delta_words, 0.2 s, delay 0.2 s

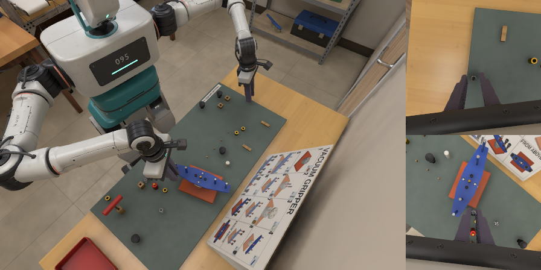R -106 730 282, 19 98 -2, -14 0 -99, 12. L 204 813 695, 19 98 -8, -39 0 -92, 30. Base. Camera 863, -1 86 52, 100 2 0

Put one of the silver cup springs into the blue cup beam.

R right 92 up 24 near 6 tipright 1 close 12 L right 0 tipaway 0 B500500500
